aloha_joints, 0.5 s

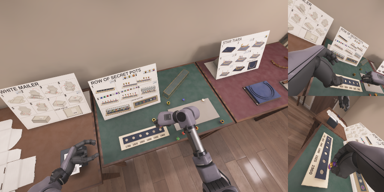R joints 0 8 104 47 -85 -71, 426 -192 89, 12 8 -99, 27 96 10, 11, tips 15 34 124, 22 61 125, 5 59 124, -12 43 56, -28 40 51. L joints -24 22 133 52 -52 52, 376 173 233, 9 -90 -42, -95 -21 24, 48, tips 15 -16 124, 23 -78 126, 5 -78 125, -11 -40 66, -27 -38 59. Torso joints 581. Base. Head -17 60. Camera 223 -20 877, 47 -15 -87, -30 -96 0
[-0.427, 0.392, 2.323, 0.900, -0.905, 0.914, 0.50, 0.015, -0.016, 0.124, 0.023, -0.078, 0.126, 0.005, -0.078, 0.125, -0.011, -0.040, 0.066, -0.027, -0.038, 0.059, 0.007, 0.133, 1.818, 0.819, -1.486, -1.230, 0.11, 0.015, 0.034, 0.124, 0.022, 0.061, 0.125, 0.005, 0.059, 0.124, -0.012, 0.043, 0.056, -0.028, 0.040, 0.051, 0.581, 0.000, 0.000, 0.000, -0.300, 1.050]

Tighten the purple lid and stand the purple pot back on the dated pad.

[-0.449, 0.407, 2.345, 0.903, -0.893, 0.903, 0.50, 0.015, -0.015, 0.124, 0.023, -0.079, 0.126, 0.005, -0.078, 0.125, -0.011, -0.040, 0.066, -0.027, -0.038, 0.059, -0.004, 0.123, 1.756, 0.797, -1.451, -1.300, 0.00, 0.018, 0.054, 0.117, 0.021, 0.049, 0.121, 0.005, 0.052, 0.121, -0.012, 0.043, 0.056, -0.027, 0.039, 0.051, 0.581, 0.000, 0.000, 0.000, -0.300, 1.051]
